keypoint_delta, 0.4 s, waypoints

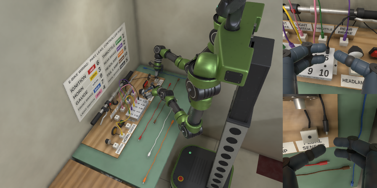R 59 1333 1513, 8 99 14, 41 -16 90, 13, tips 0 -16 129, 12 15 130, -12 14 131. L -71 1271 1243, -85 43 30, 36 6 93, 13, tips 0 15 130, 12 -14 131, -12 -14 131. Base. Camera 1390, -5 72 70, 100 7 0

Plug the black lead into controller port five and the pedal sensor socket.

R478515512541495479544493487t500499499i500501500m500500500 L500500500502501504498500496t500500500i500500500m500500500 B500500500
